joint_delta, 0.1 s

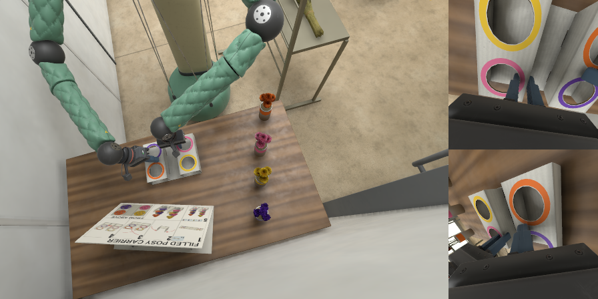R joints 44 27 -56 71 -100 71 20, 851 -103 72, -6 53 -84, 11 -84 -54, 0. L joints 70 19 -106 78 74 -65 -107, 793 -10 52, 0 1 -100, 13 -99 -1, 16. Torso joints 939. Base. Camera 1168 247 1059, -32 -4 -95, 9 99 -7

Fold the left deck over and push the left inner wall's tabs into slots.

R500498498496498501500501 L496499500497500506493510 T499 B500500500
